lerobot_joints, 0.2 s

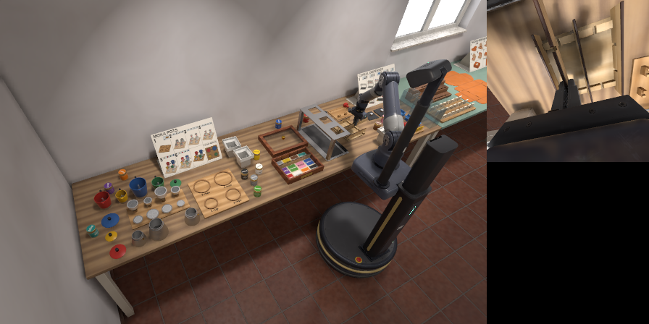R joints 24 60 77 0 43 62, 523 -208 103, 0 0 -100, 100 7 0, 5. Torso joints 589. Base. Camera -680 1373 1510, 62 -32 -72, -45 -89 1
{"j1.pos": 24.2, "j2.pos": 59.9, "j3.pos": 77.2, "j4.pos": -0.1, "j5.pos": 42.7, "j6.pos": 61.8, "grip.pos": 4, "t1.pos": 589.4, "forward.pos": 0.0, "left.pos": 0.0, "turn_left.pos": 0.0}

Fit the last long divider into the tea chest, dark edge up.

{"j1.pos": 23.7, "j2.pos": 52.5, "j3.pos": 78.7, "j4.pos": -0.1, "j5.pos": 48.8, "j6.pos": 62.3, "grip.pos": 0, "t1.pos": 589.4, "forward.pos": 0.0, "left.pos": 0.1, "turn_left.pos": 0.0}
